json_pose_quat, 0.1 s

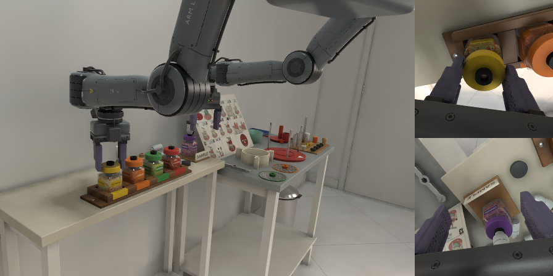R 574 -74 963, 0 0 -100, 0 100 0, 94. L 403 337 915, 0 0 -100, -1 -100 0, 53. Base. Camera -434 572 1220, 81 -53 -24, -53 -84 7
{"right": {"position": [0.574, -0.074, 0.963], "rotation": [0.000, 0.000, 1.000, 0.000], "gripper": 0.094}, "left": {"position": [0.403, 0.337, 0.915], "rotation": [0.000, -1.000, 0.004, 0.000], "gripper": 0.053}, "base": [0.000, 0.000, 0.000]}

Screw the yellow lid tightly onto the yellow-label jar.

{"right": {"position": [0.574, -0.075, 0.963]}, "left": {"position": [0.403, 0.335, 0.914], "rotation": [-0.006, -1.000, 0.000, 0.002], "gripper": 0.068}}
